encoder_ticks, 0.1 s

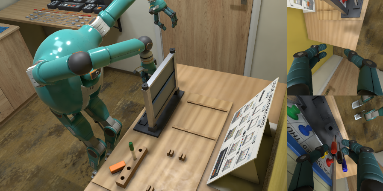R joints 133 35 -97 82 117 -77 -89, 498 31 153, 1 1 -100, -93 37 -1, 33, tips 0 -26 146, 12 24 147, -12 25 146. L joints 135 93 -79 112 -79 91 -130, 485 295 339, 46 1 -89, -89 0 -46, 45, tips 0 32 146, 12 -30 146, -12 -30 147. Torso joints 430. Base. Camera 1060 -836 980, -44 62 -65, 87 48 -14
3556,2444,942,2982,3381,1170,1032,33,0,-26,146,12,24,147,-12,25,146,3585,3107,1151,3320,1152,3084,565,45,0,32,146,12,-30,146,-12,-30,147,430,0,0,2048

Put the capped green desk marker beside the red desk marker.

3556,2445,942,2982,3381,1170,1033,34,0,-27,146,12,25,147,-12,25,146,3585,3106,1151,3320,1152,3084,565,45,0,31,146,12,-30,146,-12,-30,147,430,0,0,2048
